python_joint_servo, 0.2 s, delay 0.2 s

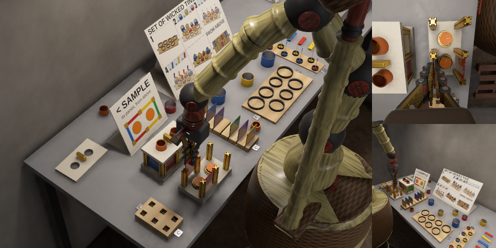R joints -31 -10 41 118 -1 32 117, 343 190 121, 0 -1 -100, -100 -10 0, 2. Torso joints 257. Base. Camera -300 985 1398, 44 -52 -74, -75 -66 2
arm.servo_j([-0.550, -0.175, 0.710, 2.054, -0.012, 0.552, 2.034])
arm.gripper.move(0.002)
torso.move(0.257)
base.move(0.000, 0.000, 0.000)

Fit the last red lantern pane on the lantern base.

arm.servo_j([-0.548, -0.143, 0.751, 2.050, -0.010, 0.478, 2.031])
arm.gripper.move(0.000)
